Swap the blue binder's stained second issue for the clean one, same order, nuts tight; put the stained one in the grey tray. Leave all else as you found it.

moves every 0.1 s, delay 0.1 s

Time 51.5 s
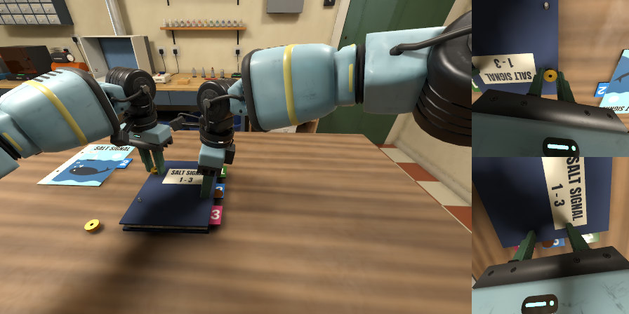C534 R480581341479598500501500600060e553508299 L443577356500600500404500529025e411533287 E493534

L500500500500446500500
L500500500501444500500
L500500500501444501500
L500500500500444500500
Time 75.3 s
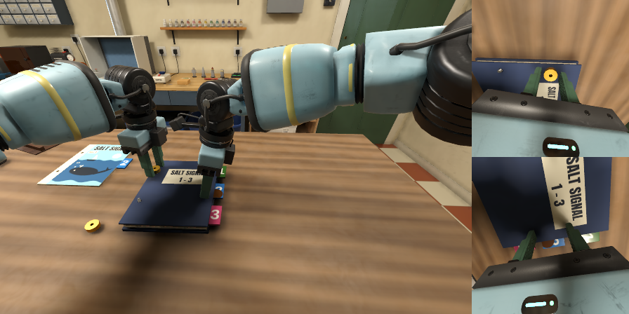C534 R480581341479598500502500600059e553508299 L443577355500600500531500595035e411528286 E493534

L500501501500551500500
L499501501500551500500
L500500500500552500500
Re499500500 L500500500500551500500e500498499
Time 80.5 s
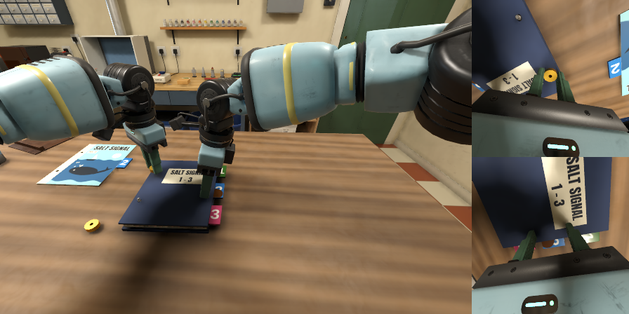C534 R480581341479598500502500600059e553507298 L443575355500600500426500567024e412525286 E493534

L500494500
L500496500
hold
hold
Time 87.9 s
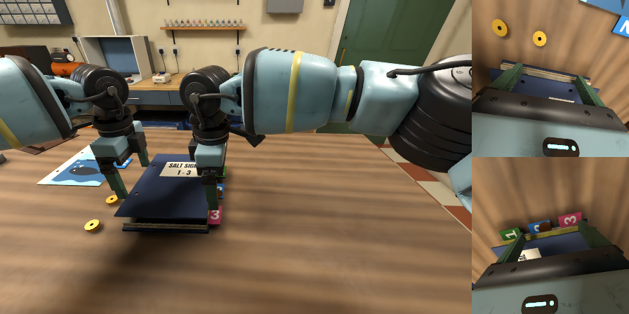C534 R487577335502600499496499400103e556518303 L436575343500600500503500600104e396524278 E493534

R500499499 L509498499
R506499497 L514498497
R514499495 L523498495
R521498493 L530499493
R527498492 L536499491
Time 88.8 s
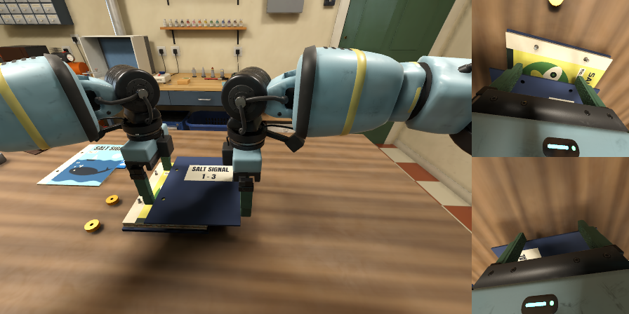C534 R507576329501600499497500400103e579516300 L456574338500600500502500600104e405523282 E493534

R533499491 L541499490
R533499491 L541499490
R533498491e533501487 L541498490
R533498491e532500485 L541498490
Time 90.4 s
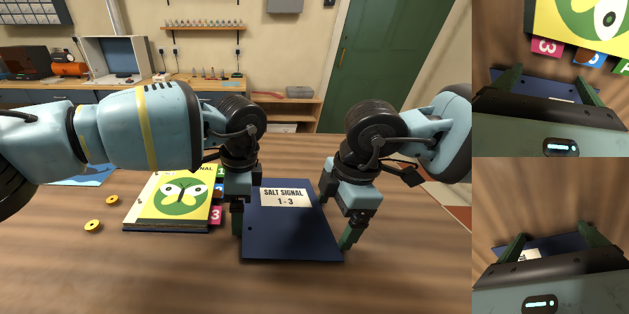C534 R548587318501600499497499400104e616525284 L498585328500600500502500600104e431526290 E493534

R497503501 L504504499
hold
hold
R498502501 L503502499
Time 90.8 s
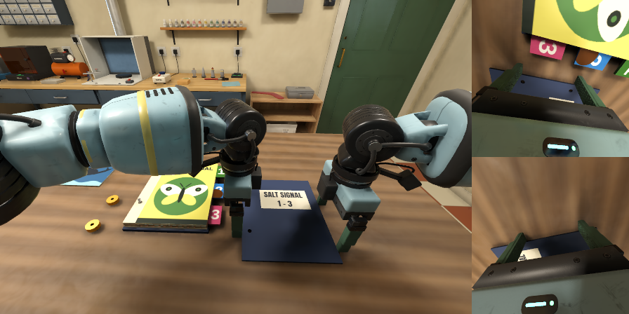C534 R548588319501600499497499400104e616526285 L498586328500600500502500600104e431527290 E493534

R499501501 L502501499
R501498501 L500498499
R503494501 L498494499
R504487500e502491495 L497486500
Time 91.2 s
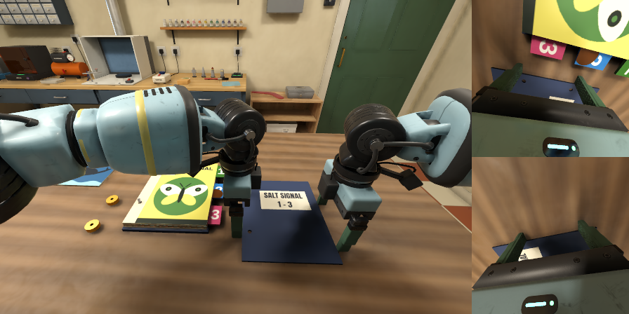C534 R549587319500600499497499400103e616526284 L498585327501600500502500600104e431527290 E493534

R502480500e500489496 L497479500
R496478503 L493476499
R488480507 L487477499
R476486514 L474482497
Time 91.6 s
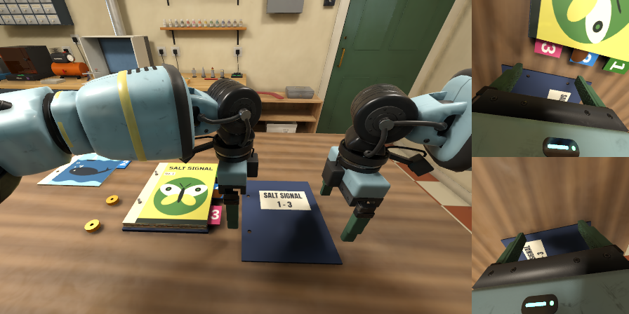C534 R548579320500600499496499400103e616522283 L495576327501600500502500600104e429523289 E493534

R466493521500501500460 L462486495e466490491
R459498526500501500460 L452490494e457491487
R456499528500500500463 L448492494
R455499528501500500500 L448493493500500501500
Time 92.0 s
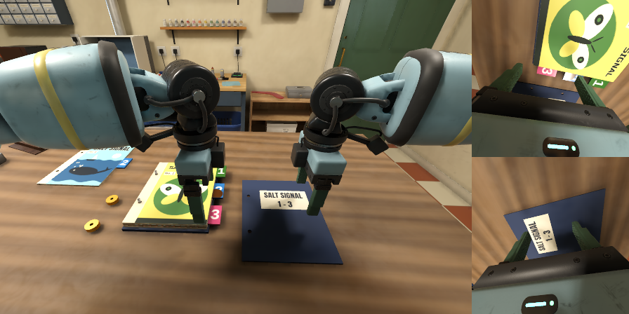C534 R533576329500600499496499400075e603519292 L478570325501600500503500600104e415518285 E493534

R456500528e453499519 L448493493
R456500528e451500516 L448492494
R455500528500501501500e447501514 L447492494
R455500528e446505511 L450493493
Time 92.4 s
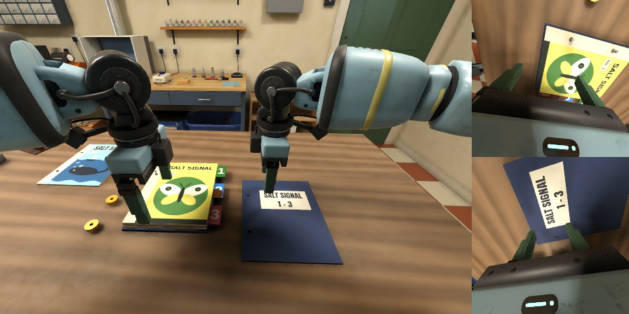C534 R514576342500600499495499400060e582518301 L455567322501600501503499600104e396518276 E493534

R456501528 L454493494
R459501527 L466495496499500501500
R463501525 L478496497
R473501518 L490499498
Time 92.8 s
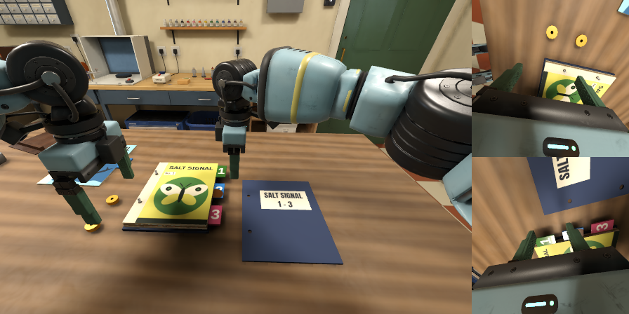C534 R496576354500600499495499400060e557522304 L438565320500600500503500600104e383519267 E493534

R484501511501501500500
R494500506
R499501502501500500500
hold
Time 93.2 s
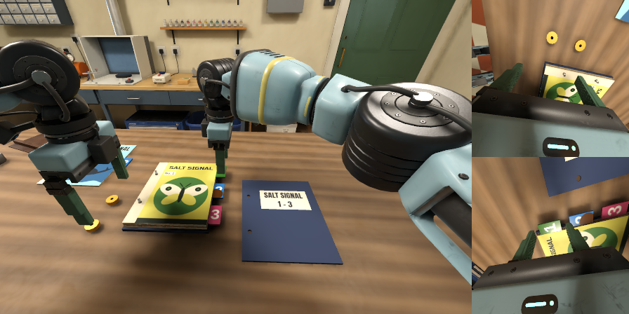C534 R489577358500600499494499400060e543525303 L436564319500600500503500600104e382519266 E493534

hold
R499502501
R498506501500499500500
R497509501500498500500
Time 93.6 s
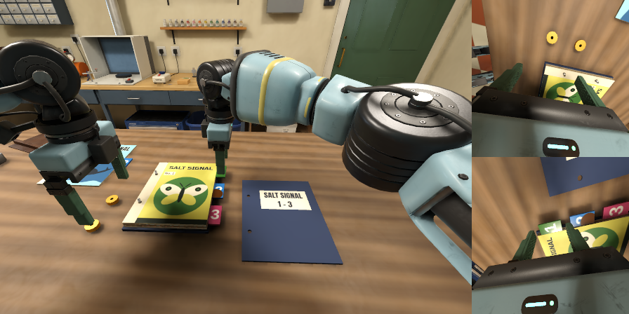C534 R489577358500600500494500400060e543525303 L436564319500600500503500600104e382519266 E493534

R498510501500498500500
R499510501
R499509501
R499507500
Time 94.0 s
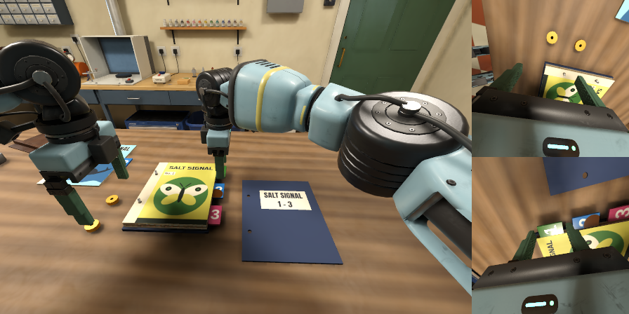C534 R488582358500600500496500400060e542528304 L436564319500600500503500600104e382519266 E493534

R500505500
hold
hold
R500500500500500500460
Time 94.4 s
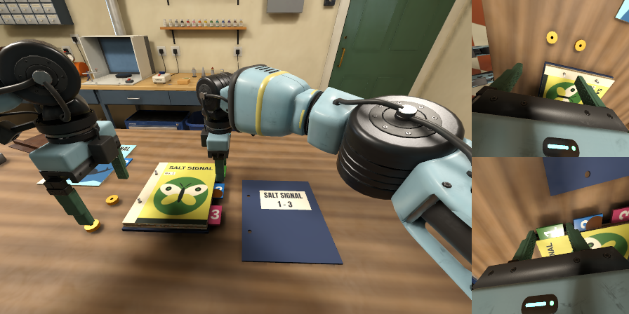C534 R488583358500600500496500400060e542529304 L436564319500600500503500600104e382519266 E493534

R500500500500500500460
R500500500500500500460
R500500500500500500490
R500499500500500500490
R500498500500500500490
R500495500
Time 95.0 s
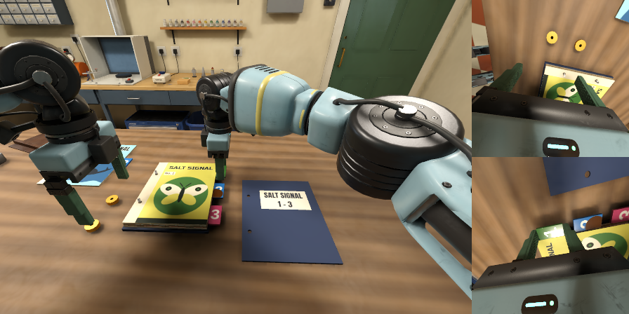C534 R488583358500600500496500400049e542529304 L436564319500600500503500600104e382519266 E493534

R500492500
R500489499
R500488499
R500488500
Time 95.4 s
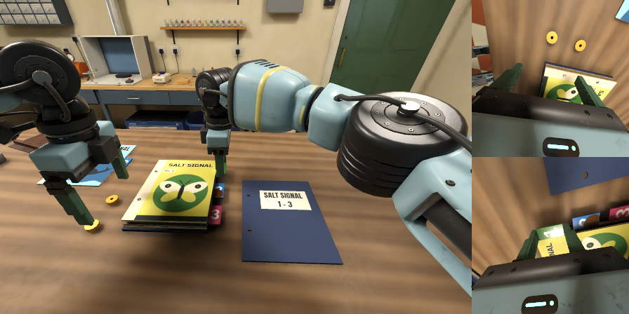C534 R488579358500600500496500400049e542527303 L436564319500600500503500600104e382519266 E493534

R499490500
R499492500
R500495500
hold
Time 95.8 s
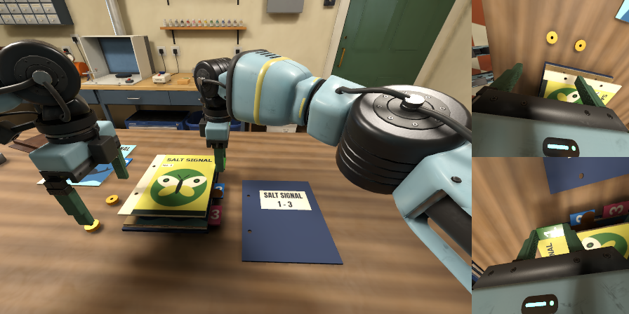C534 R488576359500600500496500400049e541525303 L436564319500600500503500600104e382519266 E493534

hold
hold
R507500498
R516499496
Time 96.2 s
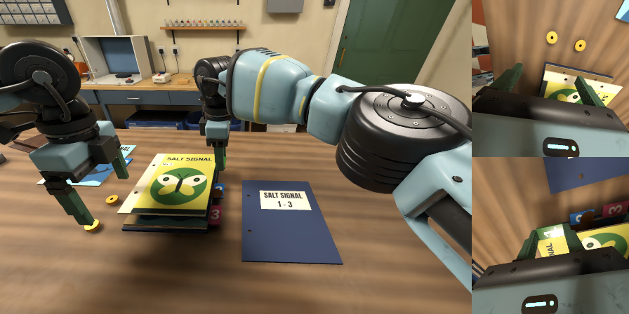C534 R488576358500600500496500400049e541525303 L436564319500600500503500600104e382519266 E493534

R530499493
R541499490
R548499489
R550499488e555491496
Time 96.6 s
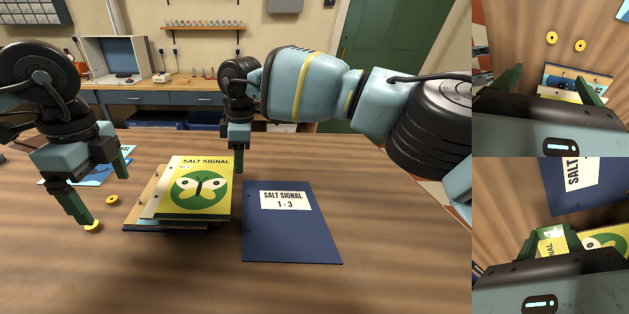C534 R503575355500600500496500400049e557522304 L436564319500600500503500600104e382519266 E493534

R551500487
R550499487
R551500487
R551500488
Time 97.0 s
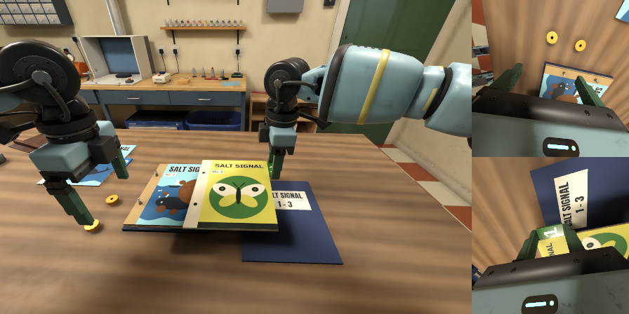C534 R525575349500600500497500400049e581520301 L436564319500600500503500600104e382519266 E493534

R550500488
R547501488e539500481
R539505491
R528510493
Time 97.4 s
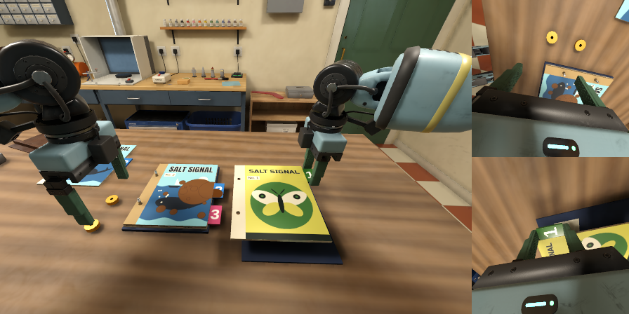C534 R545576344500600500496500400049e601520293 L436564319500600500503500600104e382519266 E493534

R516517496
R506521499
R501519500
R499514500
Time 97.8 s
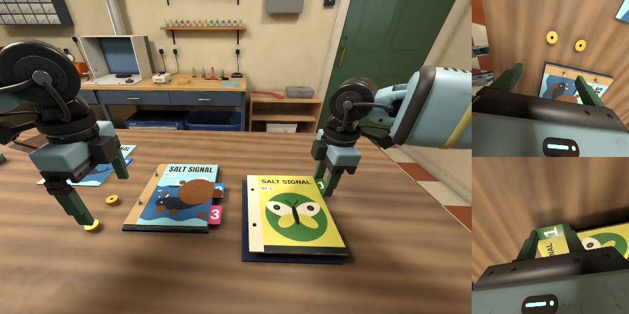C534 R552584342500600499496499400049e608524290 L436564319500600500503500600104e382519266 E493534

R500508500
R500504500
hold
hold
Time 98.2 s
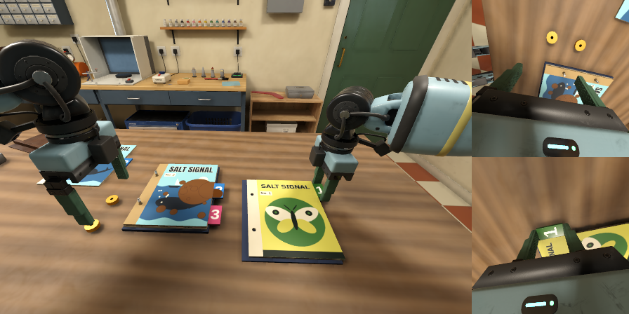C534 R551587342500600499496499400049e608526291 L436564319500600500503500600104e382519266 E493534

hold
hold
R500501500500500499510 L506501503
R500500500500500499508 L513502506
R500497501 L525505511
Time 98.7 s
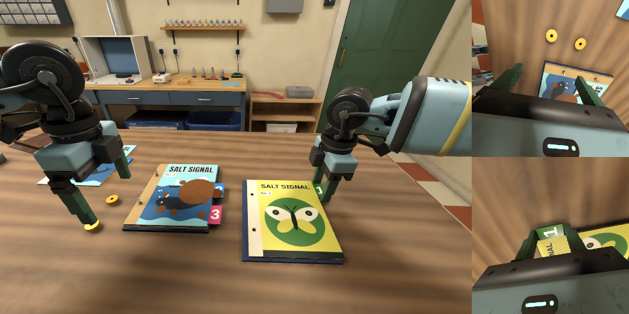C534 R552587342500600499497499400057e608526291 L439565321500600500503500600104e384519268 E493534

R500493501 L535507515500500500460
R500487500 L541508518501500500460
R501480499 L543508519501500500460e537499523
R504475500 L545509519e541499522
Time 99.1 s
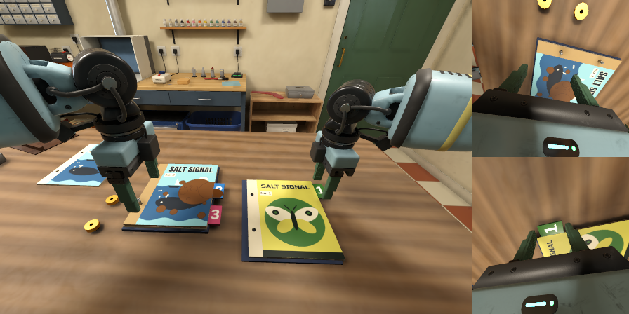C534 R552581342500600499496499400057e608524290 L456568328500600500503500600071e398519278 E493534

R508473501 L545509520
R514473502 L545509520
R518474502501500500503e507489491 L544508519
R517480502 L540509517501501500500
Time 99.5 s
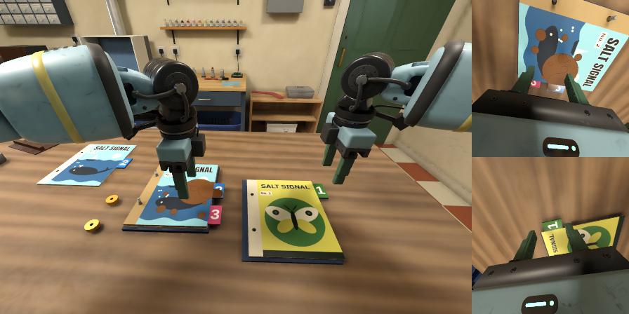C534 R557570343500600500496500400060e610520287 L475572336500600500503500600060e418521286 E493534

R512487501 L533509515
R506495500 L522509510
L512506506
hold
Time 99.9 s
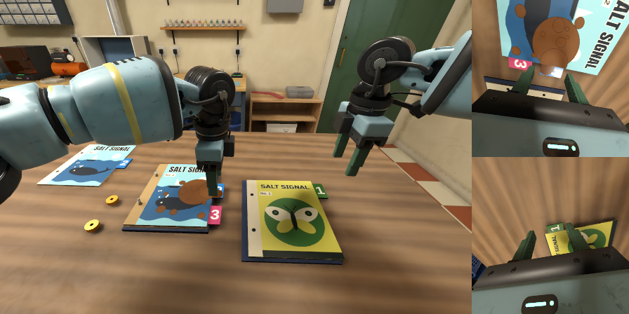C534 R560567343500600500496500400060e611519286 L485576341499600500503500600060e429524289 E493534

hold
hold
hold
L501503500
L501506501500499500500
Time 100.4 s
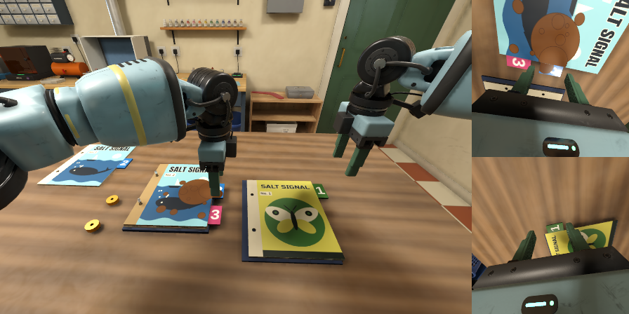C534 R560567343500600500496500400060e611519286 L486576341500600500503500600060e429524289 E493534

L501509501
L501510501
L501510500
L500509500
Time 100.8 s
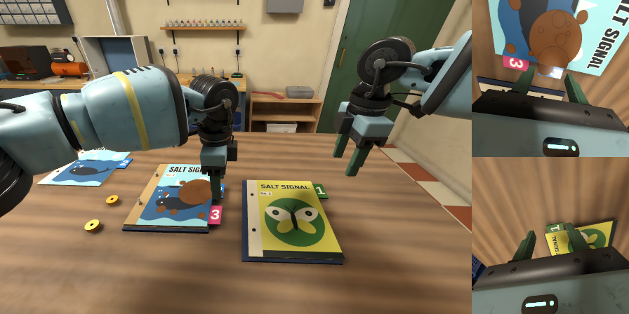C534 R560567343500600500496500400060e611519286 L486579342500600500503500600060e430526289 E493534

L499507500
L499505500
L500502500
hold
